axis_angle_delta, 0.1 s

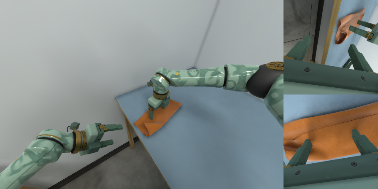R 524 -106 850, 0 -1 -100, 65 -76 0, 90. L 393 98 875, 39 -71 -58, 28 -51 82, 84. Base. Head -3 43. Camera 183 -4 1298, 73 -4 -68, -5 -100 0

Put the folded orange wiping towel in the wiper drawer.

right position: 0.0 -0.1 -0.5; rotation: 0.12 -0.77 -0.63 0.1
left position: -0.5 -0.7 -1.4; rotation: -0.86 -0.51 0.06 4.4
base: 0.0 0.0 0.0
head: -0.2 0.0
